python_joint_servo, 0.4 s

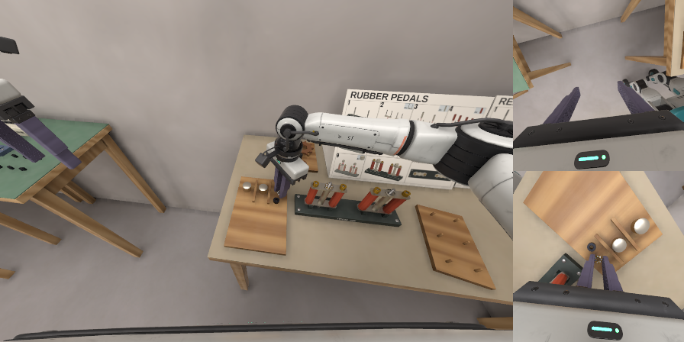R joints 83 24 -92 90 -97 85 127, 478 -86 27, 0 0 -100, 87 48 0, 19. L joints -35 114 42 91 109 -94 4, 434 453 229, 0 0 -100, -22 -98 0, 92. Torso joints 380. Base. Head -1 48. Camera 149 -1 497, 67 -1 -75, -2 -100 0
right.servo_j([1.444, 0.424, -1.614, 1.569, -1.688, 1.477, 2.218])
right.gripper.move(0.019)
left.servo_j([-0.607, 1.987, 0.731, 1.584, 1.910, -1.640, 0.067])
left.gripper.move(0.092)
torso.move(0.380)
base.move(0.000, 0.000, 0.000)
head.move(-0.016, 0.842)

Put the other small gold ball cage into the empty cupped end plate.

right.servo_j([1.499, 0.498, -1.575, 1.587, -1.637, 1.533, 2.200])
right.gripper.move(0.000)
left.servo_j([-0.607, 1.987, 0.731, 1.584, 1.910, -1.640, 0.068])
